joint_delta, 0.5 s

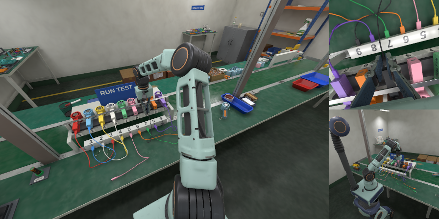R joints 30 47 40 82 -32 63 16, 596 -51 159, -1 -1 -100, 1 100 -1, 11. Torso joints 324. Base. Camera -6 99 717, 67 -32 -67, -43 -90 0

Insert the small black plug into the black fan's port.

R484521494457496510494489
